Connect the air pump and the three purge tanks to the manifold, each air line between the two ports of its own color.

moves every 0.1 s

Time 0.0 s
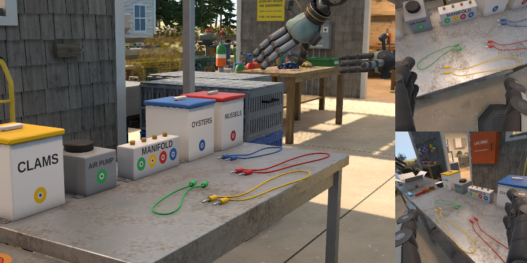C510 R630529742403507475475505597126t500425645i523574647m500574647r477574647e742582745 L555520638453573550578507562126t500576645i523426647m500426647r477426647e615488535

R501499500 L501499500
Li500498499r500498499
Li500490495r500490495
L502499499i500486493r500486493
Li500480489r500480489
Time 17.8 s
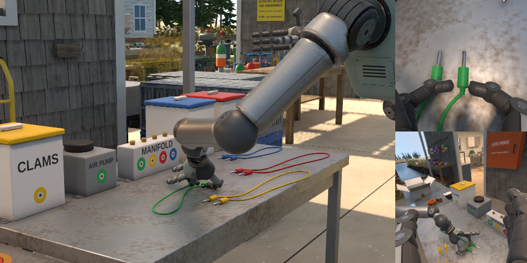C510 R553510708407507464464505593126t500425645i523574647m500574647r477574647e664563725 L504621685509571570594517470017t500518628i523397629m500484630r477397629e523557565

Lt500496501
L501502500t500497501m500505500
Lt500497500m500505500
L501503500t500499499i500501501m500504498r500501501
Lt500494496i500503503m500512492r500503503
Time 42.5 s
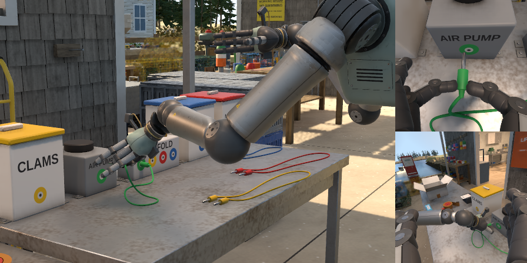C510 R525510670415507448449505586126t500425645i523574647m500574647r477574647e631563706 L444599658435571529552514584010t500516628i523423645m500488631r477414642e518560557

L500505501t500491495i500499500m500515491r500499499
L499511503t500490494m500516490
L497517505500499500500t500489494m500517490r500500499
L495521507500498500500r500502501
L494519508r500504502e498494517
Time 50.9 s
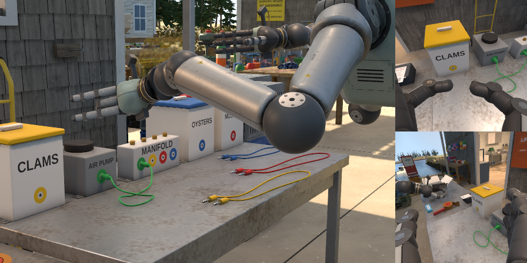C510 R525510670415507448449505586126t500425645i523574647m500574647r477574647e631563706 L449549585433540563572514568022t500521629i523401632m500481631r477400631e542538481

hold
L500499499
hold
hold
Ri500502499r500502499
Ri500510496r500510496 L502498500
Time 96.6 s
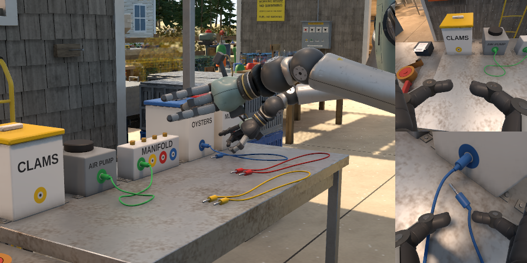C510 R527612790427568501484482597027t500477629i523599632m500522631r477601631e653551775 L495548580416539537545514588022t500521629i523401632m500481631r477400631e619538515

Ri500504496
R500499500i500504496
R497500501
R492502502
R487504504501500500500
R484506505
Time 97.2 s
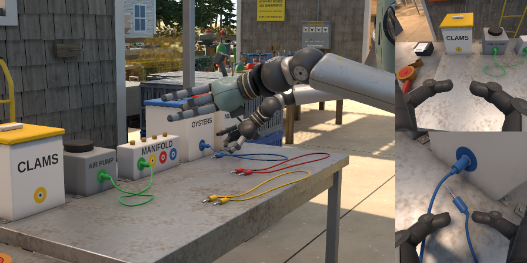C510 R523612791427568502484481597027t500477629i523600632m500522631r477601631e649552774 L495548580416539537545514588022t500521629i523401632m500481631r477400631e619538515

R486508505
R491508504500499500500
R496506502
R499503502
hold
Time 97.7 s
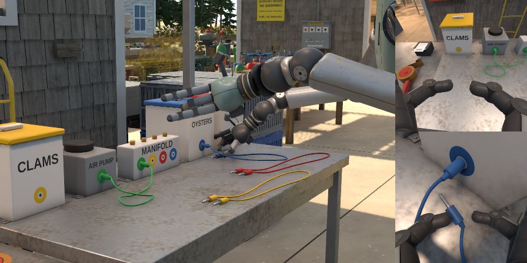C510 R518616793427569501483481597027t500477629i523600632m500522631r477601631e643553772 L495548580416539537545514588022t500521629i523401632m500481631r477400631e619538515

hold
hold
R501500499
R501502499
R501504500
R501504500
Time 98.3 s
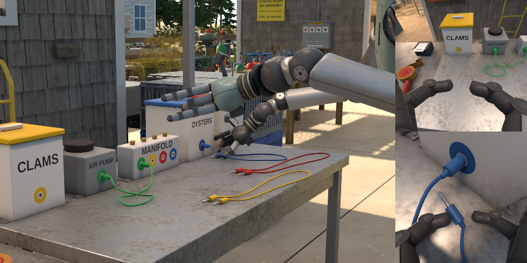C510 R518618793427569501483481597027t500477629i523600632m500522631r477601631e642554772 L495548580416539537545514588022t500521629i523401632m500481631r477400631e619538515

R501504500
R501504500
R501504500
R501505500
R501499500
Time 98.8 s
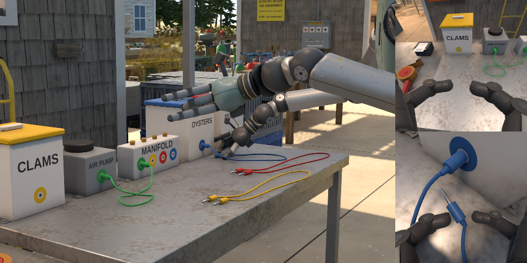C510 R518619793427568501483481597027t500477629i523600632m500522631r477601631e642554771 L495548579416539537545514588022t500521629i523401632m500481631r477400631e619538515

hold
hold
hold
hold
hold
R501500500
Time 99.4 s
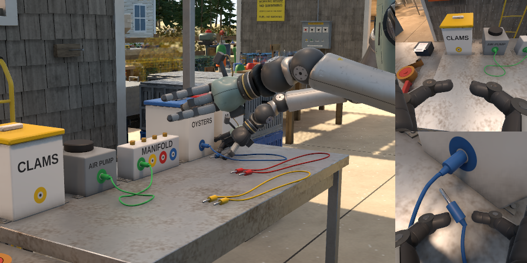C510 R518619793427568501483481597027t500477629i523600632m500522631r477601631e642554771 L495548580416539537545514588022t500521629i523401632m500481631r477400631e619538515

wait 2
Rt500503500i500503497m500496500r500502498
R500501500t500505500m500494500
hold
R500501501t500504500m500494500
R500502501t500503500m500494500
Rt500503500m500494500
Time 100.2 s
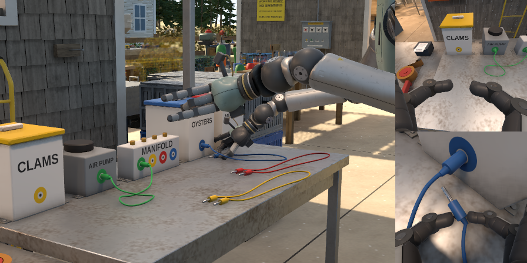C510 R518619793427568501483481597015t500481629i523599632m500514631r477600632e641554771 L495548580416539537545514588022t500521629i523401632m500481631r477400631e619538515

Rt500503500m500494500
Rt500502499i500503497m500494497r500502498
R501503501t500503498i500502498m500494496r500501499
Rt500504498i500501499m500493496r500499500
R501503500t500505498i500500499m500493496r500499500
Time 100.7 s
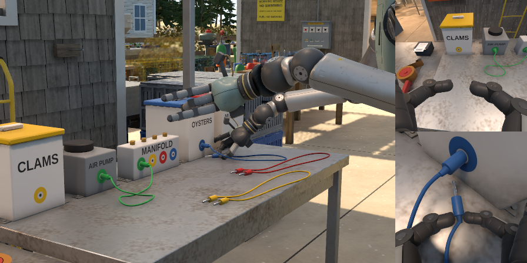C510 R518620793427568501483481597010t500483629i523598633m500510631r477598633e641554771 L495548580416539537545514588022t500521629i523401632m500481631r477400631e619538515

Ri500499500m500492496r500499500
R502501500t500506497m500491495r500501499
R503499499m500490495r500502498
R506495496t500507497i500501500m500489494r500502498
R510490493
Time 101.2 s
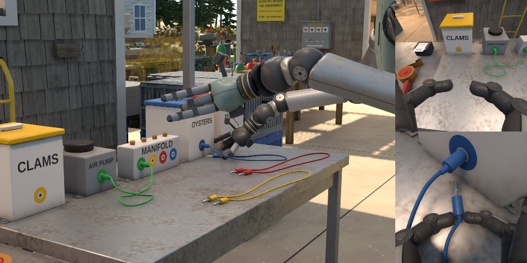C510 R519619793427569501484481597010t500483629i523595636m500510631r477593637e643554771 L495548580416539537546514588022t500521629i523401632m500481631r477400631e619538515

R513487491501502500500t500509496i500501499m500488493r500503498
R517489490500505500500t500509495i500498501m500487492r500503498
R518492491499508500500t500509496i500494504m500487493r500501500
R517493492499512499500i500493505r500498502
R516494492499515499500i500493504r500496503
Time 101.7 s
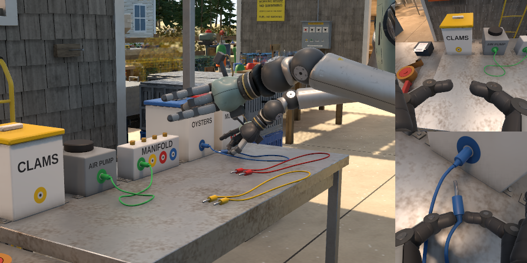C510 R527614788429569509495482598009t500483630i523591638m500510631r477593637e654555771 L495548580416539537546514588022t500521629i523401632m500481631r477400631e619538515

R516494492499516499500t500509495i500493504r500496503
R516494493499516499500i500493504
R514495493499514500500i500493504e510504494
R510496495499510500500i500493503
R507497497499507500500
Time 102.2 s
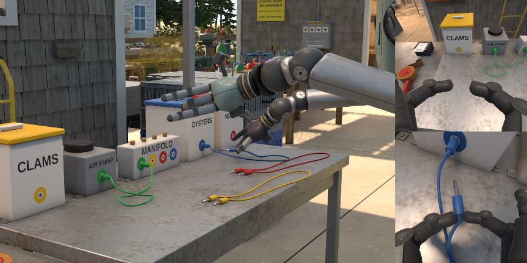C510 R535612785434571526521484596009t500483630i523581644m500510632r477589640e661558768 L495548580416539537545514588022t500521629i523401632m500481631r477400631e619538515

Ri500497501
R502500500i500499501
hold
hold
R496495493500501500500
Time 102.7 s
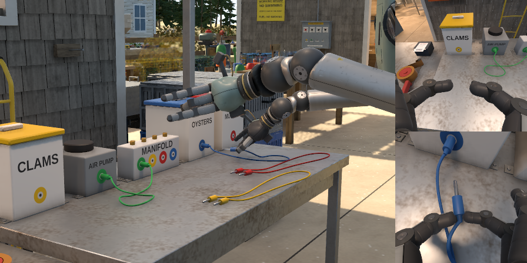C510 R535612785435571528524484596009t500483630i523578645m500510632r477589640e662558767 L495548580416539537545514588022t500521629i523401632m500481631r477400631e619538515

R491491485500503500500
R483484473500505500500
R476479464500507500500e472515487
R471476458500509501500e463514486
R468478455500510501500e458509487
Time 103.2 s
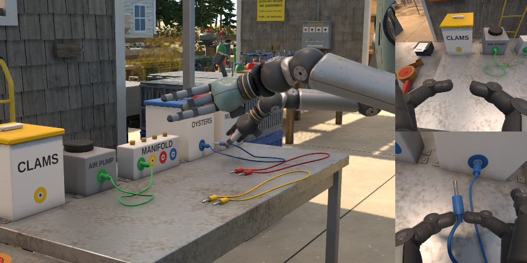C510 R523602767438570536536485592009t500483630i523578645m500510632r477589640e650564762 L495548580416539537545514588022t500521629i523401632m500481631r477400631e619538515

R466483454500510501500e450501492
R464490455500510501500e444494495
R462496456500510501500e439490492
R461498457500509501500e437488485
R465499465500508500500e446489481
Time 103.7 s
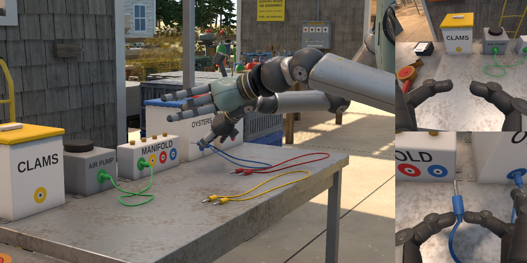C510 R503598743445570546553485584009t500484630i523578645m500510632r477589640e620561756 L495548580416539537545514588022t500521629i523401632m500481631r477400631e619538515

R470500475500506500500e458491479
R480501488m500485491
R490501498500501501500m500487492
R497500501
R500500501
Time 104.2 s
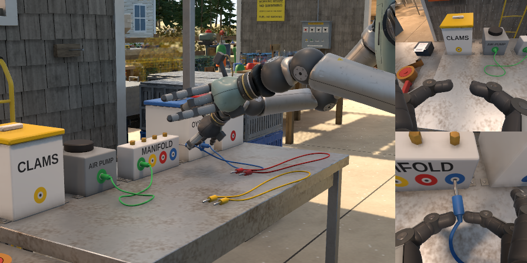C510 R495599739447569549557486581009t500484630i523578645m500510632r477589640e607558750 L495548580416539537545514588022t500521629i523401632m500481631r477400631e619538515

hold
hold
R500504501
R499509503500501500500
R498516504500503500500
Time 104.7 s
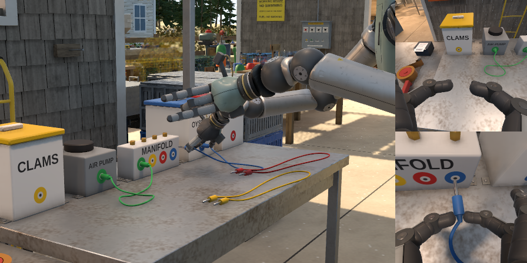C510 R494602739448569550557485581009t500484630i523578645m500510632r477589640e607558749 L495548579416539537545514588022t500521629i523401632m500481631r477400631e619538515

R497520505499503500500
R495516505499502500500
R493510506500501500500
R490504508
R490500508
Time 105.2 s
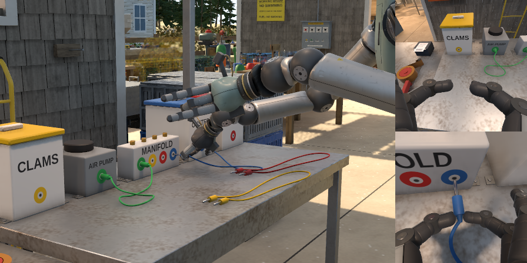C510 R490609742449570551560486579009t500484630i523578645m500510632r477589640e604559745 L495548579416539537545514588022t500521629i523401632m500481631r477400631e619538515

R492499507
R493499506
R494499505
R495498504
R495498506t500510495m500484490
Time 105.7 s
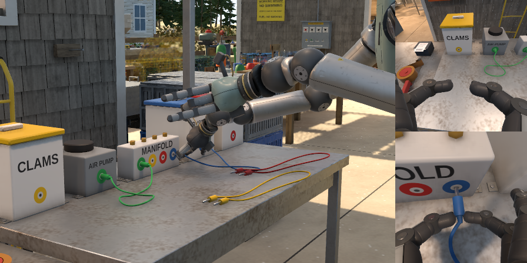C510 R486609744449570551559486579009t500484629i523578645m500511632r477589640e601558743 L495548579416539537545514588022t500521629i523401632m500481631r477400631e619538515

R495499506t500511494m500482488
R496500505t500513493m500479486
Rt500514492m500477484
R498498504t500516490m500475482
Rm500475481
hold
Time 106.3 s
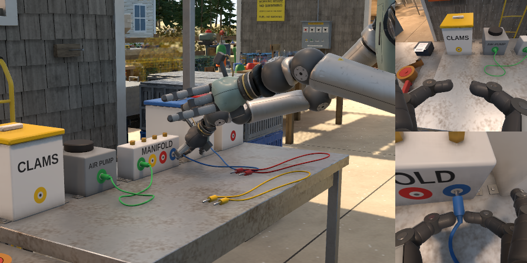C510 R485609745449570551559485579009t500484629i523578645m500511632r477589640e600557742 L495548579416539537545514588022t500521629i523401632m500481631r477400631e619538515

hold
R500499503t500509495m500486491
R502499502t500500501m500499500
Rt500499500m500501500
R503499501
R504501500t500498500m500502500
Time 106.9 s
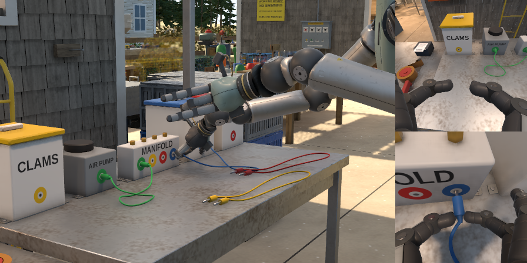C510 R485609745449570551560486579011t500483630i523578645m500511632r477589640e601558743 L495548579416539537545514588022t500521629i523401632m500481631r477400631e619538515

R504503499t500498500m500502500
R504503498t500496500i500503499m500505500r500502499
R505502498t500498499i500514492m500505499r500506495
Rt500500499i500514492r500509493
Ri500513492m500501499r500507495
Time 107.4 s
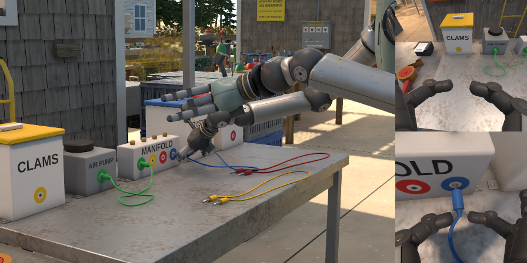C510 R487610744449570551560486579019t500480629i523590639m500517631r477592638e602558743 L495548579416539537545514588022t500521629i523401632m500481631r477400631e619538515

Rt500502500i500512491r500507495
Ri500511492r500510492
Rt500503500i500509493m500498500
R502499500t500506500m500495500
Rm500495500
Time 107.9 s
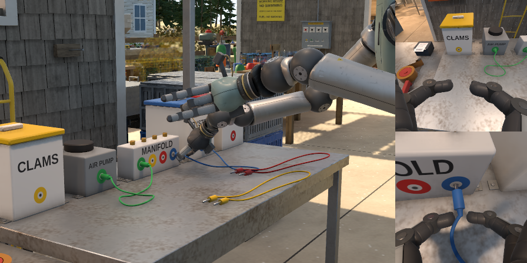C510 R487610744449570551560486579013t500483630i523603629m500514631r477601631e602558743 L495548579416539537545514588022t500521629i523401632m500481631r477400631e619538515

Rm500495500
Rt500504499m500495500
R501499502t500504499m500495500
R500500503t500499499m500498500
R496500505t500507496i500499500m500490494r500500499
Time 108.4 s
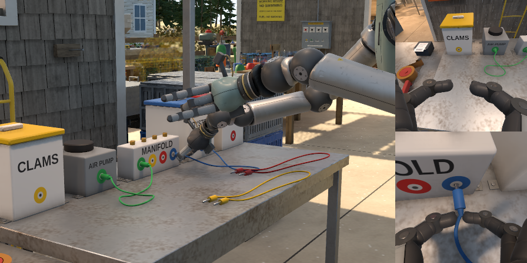C510 R487610744450570551560485579007t500485629i523602630m500509631r477601630e602558743 L495548579416539537545514588022t500521629i523401632m500481631r477400631e619538515

R493499507t500515490i500497503m500478483r500497502
R490499508t500522484i500494505m500470473r500494505
R488498510i500493505m500470474r500494505
R486497512t500519488i500493505r500495504
R487497511t500518488i500493505r500496503e489492497
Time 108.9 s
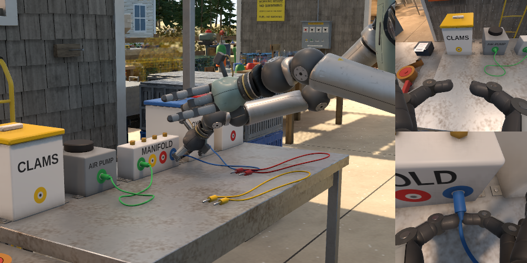C510 R483612746450570551559485579000t500490625i523593637m500508628r477592638e599557741 L495548579416539537545514588022t500521629i523401632m500481631r477400631e619538515

R491496509i500493504m500470476
Rt500517490i500493504m500470477r500497502
R495495507i500494504
R499495505i500493504
R502495502
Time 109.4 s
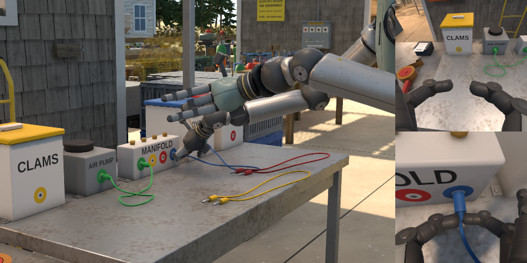C510 R483611746449570551559485579000t500490626i523583643m500508628r477589640e599557741 L495548579416539537545514588022t500521629i523401632m500481631r477400631e619538515

R505495500i500498501m500470476r500499500
Rt500518488i500499500m500470475
R503497500t500519487i500499500m500470473r500498501
Rm500470473r500495502
Rt500520486i500497501r500494503
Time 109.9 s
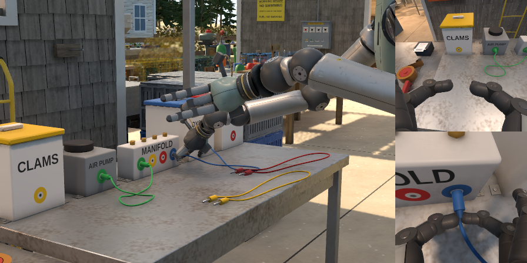C510 R484611746450570551560485579000t500489627i523580644m500507630r477585642e600557742 L495548579416539537545514588022t500521629i523401632m500481631r477400631e619538515

hold
Rt500519487i500499500m500471474r500498501
R502497501t500510494i500509496m500482486r500507496
R501497501t500497500i500514492m500501497r500514492
Rt500491502i500518489m500511500r500513492
R502497501t500490502i500513491m500513500r500513491
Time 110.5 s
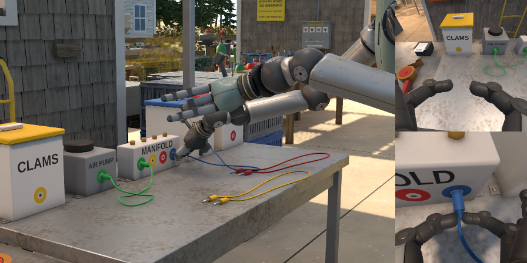C510 R484610746450570551560486579006t500486628i523590639m500510629r477594637e600557742 L495548579416539537545514588022t500521629i523401632m500481631r477400631e619538515

R503495500t500491501i500512491m500513501r500509492
R506491498t500494501i500508494m500506501r500509492
R510484496t500498500m500501501r500506494
R515481495500497500500t500501500r500504496
R522483494500491500500m500498500r500504496
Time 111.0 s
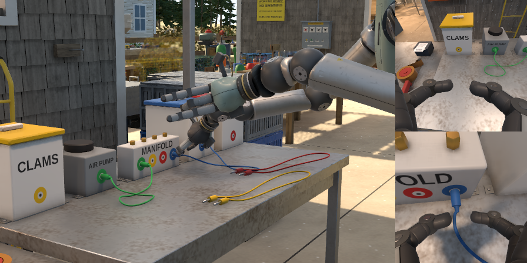C510 R488604744448570550558486580024t500478629i523603629m500520631r477599632e603558746 L495548579416539537546514588022t500521629i523401632m500481631r477400631e619538515

R529487495500485500500
R536490495499480500500r500504496e547514521
R539493496499476499500e554516516
R540494496499475499500e554515510
R540495496500475500500e551512506
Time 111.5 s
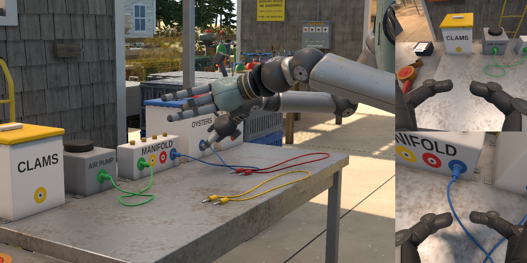C510 R506599741434570527524486596022t500479629i523603629m500519631r477599633e629565756 L495548580416539537546514588022t500521629i523401632m500481631r477400631e619538515

R540496497500475500500r500504496e547505507
R541498497499474500500e541496513
R540500497499474499500
R541504497499474499500r500504496
R540507496499474499500
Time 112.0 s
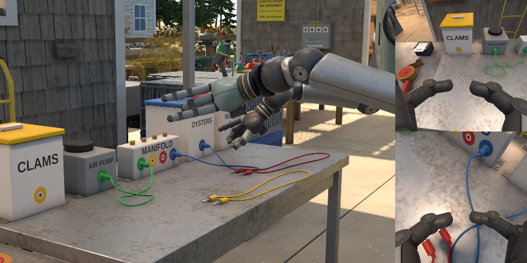C510 R528599739429570494477485596021t500480629i523603629m500519631r477598633e652562765 L495548580416539537546514588022t500521629i523401632m500481631r477400631e619538515

R540509496499475499500
R539509496499475499500
R534510496499477499500r500504496
R525512495499482499500
R514512495499488500500
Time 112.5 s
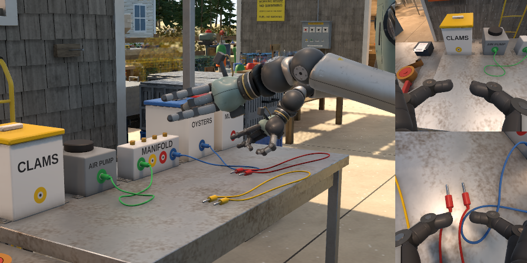C510 R546604736439571465439486578021t500480629i523603629m500519631r477598633e664551774 L495548580416539537546514588022t500521629i523401632m500481631r477400631e619538515

R505510495499494500500r500506494
R501506497500498500500
R500502498
Rr500504496
hold
hold
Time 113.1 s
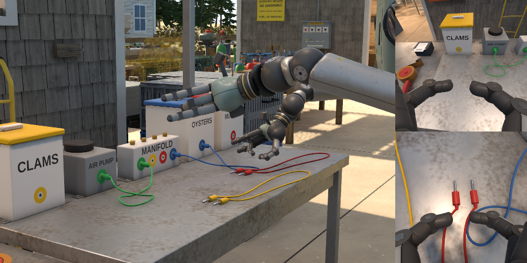C510 R547607734441571461434486574021t500480629i523603629m500519631r477599633e664552773 L495548580416539537545514588022t500521629i523401632m500481631r477400631e619538515

R498502498
R495506495501499501500
R492511492r500504496
R490515490502499501500
R490516490502499501500
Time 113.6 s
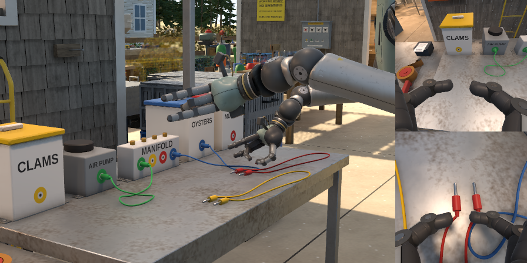C510 R544612731441571462434485573021t500480629i523603629m500519631r477598633e660556770 L495548580416539537545514588022t500521629i523401632m500481631r477400631e619538515

R492513491501499501500
R495508495r500504496
R498505497
hold
hold
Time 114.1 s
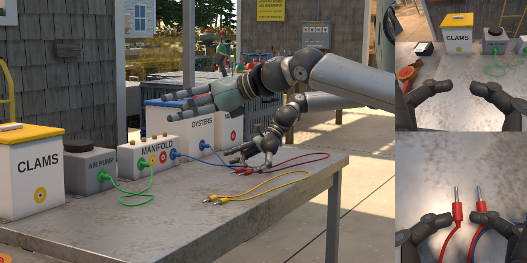C510 R541617728441571462433483572021t500480629i523603629m500519631r477598633e658559767 L495548580416539537545514588022t500521629i523401632m500481631r477400631e619538515

Rr500506494
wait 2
R501501500r500504496
R501504500
R501505500
R501504500
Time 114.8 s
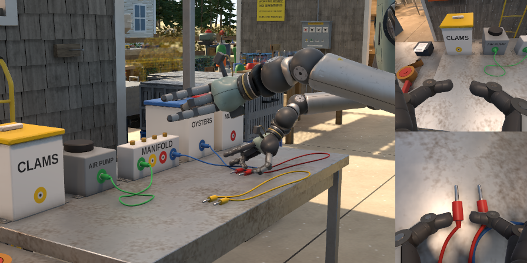C510 R541618728441571462433483572021t500480629i523603629m500519631r477599633e658559767 L495548580416539537545514588022t500521629i523401632m500481631r477400631e619538515

R501504500
R501505500r500504496
R501505500r500504496
R501499500r500505496
Rm500501501r500505495
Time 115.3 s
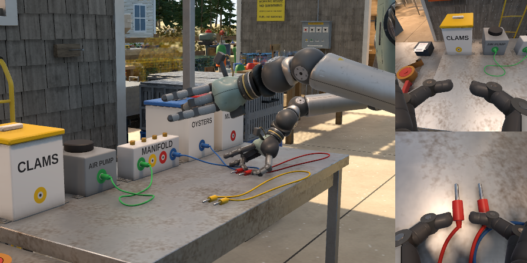C510 R541619728441571462433483572021t500480629i523603629m500518630r477599632e658560766 L495548579416539537545514588022t500521629i523401632m500481631r477400631e619538515

Rr500506494
Rr500504496
hold
hold
R501500500
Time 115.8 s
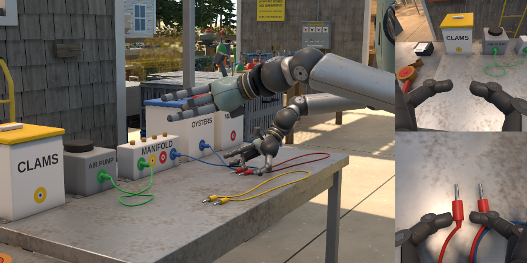C510 R541619728441571462433483572021t500480629i523603629m500518630r477601631e658560766 L495548580416539537545514588022t500521629i523401632m500481631r477400631e619538515

hold
R501501500m500501501
hold
hold
R501501500t500501500m500500501r500502498
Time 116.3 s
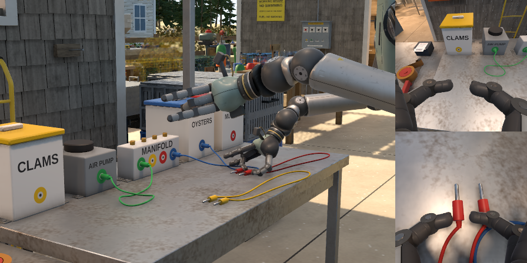C510 R541619728441571462433483572021t500480629i523603629m500518631r477601631e658560766 L495548580416539537545514588022t500521629i523401632m500481631r477400631e619538515

R502501499500500500500t500505500m500496500
R502502499m500495500
Rm500495500
R501502500t500504500m500495500
Rm500496500
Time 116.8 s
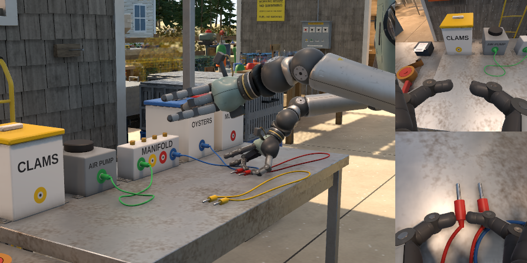C510 R541620728440571462433482572011t500484629i523603629m500513630r477600631e658560766 L495548580416539537545514588022t500521629i523401632m500481631r477400631e619538515

R501503500t500499500m500499500
Rt500504496i500498501m500491495r500501499
R501501500t500511493i500495504m500482489r500498502
R501497500t500515490i500494505m500477484r500495504
R501487500i500494505m500477485r500493505
